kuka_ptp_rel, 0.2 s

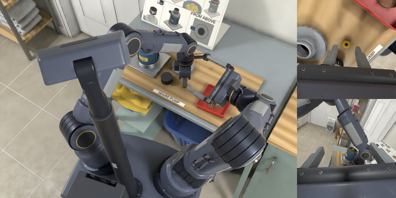R joints 19 -9 -7 132 69 79 25, 331 -141 362, 37 92 -7, 85 -31 42, 110. L joints -33 60 -10 76 -11 54 140, 512 -36 60, -1 0 -100, -96 -26 1, 42. Torso joints 567. Camera -342 -284 1244, 50 26 -83, 35 -93 -8

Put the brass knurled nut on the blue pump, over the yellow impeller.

L: PTP_REL {A1 0.13, A2 0.51, A3 -0.07, A4 0.22, A5 0.01, A6 -0.75, A7 0.00}
